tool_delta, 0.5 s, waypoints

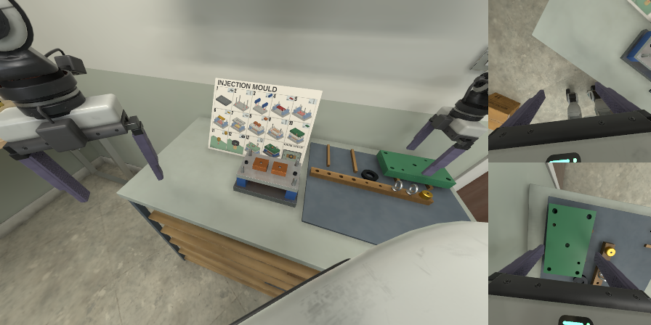R 627 398 424, -1 100 0, -31 -1 -95, 128. L -250 265 209, 0 100 0, 92 0 40, 128. Base. Camera 489, 0 70 71, 100 0 0

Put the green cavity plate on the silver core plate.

R510492506500501501501 L500500500 B500500500
